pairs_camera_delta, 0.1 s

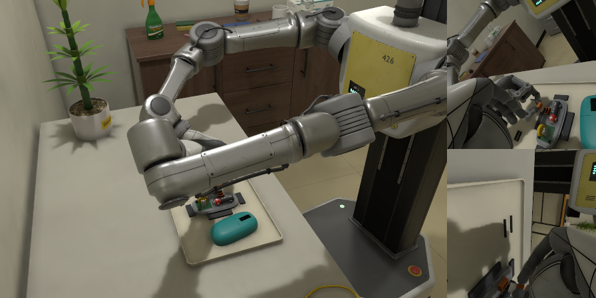R -12 88 972, 30 91 -28, 89 -16 43, 1, tips 18 38 122, 19 62 124, 7 48 70, -11 46 62. L -69 81 852, -5 74 67, -35 62 -70, 70, tips 12 -8 134, 25 -94 136, 6 -94 135, -11 -95 131. Camera 683, -2 -81 -58

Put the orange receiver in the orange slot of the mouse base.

R: position x=+2 y=+4 z=-2 rotation rx=+1.2 ry=+7.8 rz=-3.2 grip=-1 thumb thumb_x=+0 thumb_y=+4 thumb_z=-1 index index_x=+1 index_y=-4 index_z=-2 middle middle_x=+0 middle_y=+0 middle_z=+1 ring ring_x=+0 ring_y=-1 ring_z=+1 | L: position x=-10 y=-7 z=+9 rotation rx=+1.5 ry=-9.9 rz=-9.4 thumb thumb_x=+0 thumb_y=+1 thumb_z=+0 index index_x=+0 index_y=-1 index_z=+0 middle middle_x=+0 middle_y=+0 middle_z=+0 ring ring_x=+0 ring_y=+0 ring_z=+0
